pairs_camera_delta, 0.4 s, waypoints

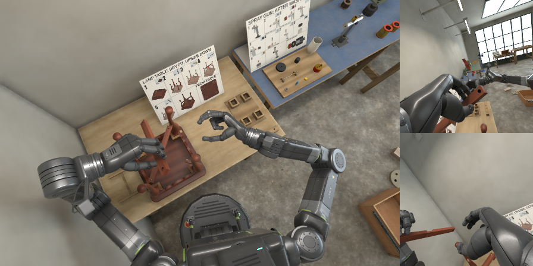R 13 -10 707, -96 27 9, -27 -96 5, 40, tips 15 19 124, 24 74 126, 6 74 125, -10 40 66, -21 40 59. L -114 69 583, 61 23 76, -58 78 23, 16, tips 16 -31 124, 24 -63 125, 5 -62 125, -10 -43 56, -22 -42 51. Base. Camera 1181, 0 -31 -95

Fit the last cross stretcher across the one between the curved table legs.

R: position x=+0 y=+0 z=+0 thumb thumb_x=+0 thumb_y=+0 thumb_z=+0 index index_x=+0 index_y=+0 index_z=-1 ring ring_x=+0 ring_y=+0 ring_z=+0 little little_x=+0 little_y=+0 little_z=+0 | L: position x=+11 y=-15 z=-4 rotation rx=-11.3 ry=+7.8 rz=-10.7 grip=-15 thumb thumb_x=+2 thumb_y=-26 thumb_z=-11 index index_x=-2 index_y=+14 index_z=-5 middle middle_x=+0 middle_y=+14 middle_z=-7 ring ring_x=+0 ring_y=+0 ring_z=+0 little little_x=+0 little_y=+0 little_z=+0
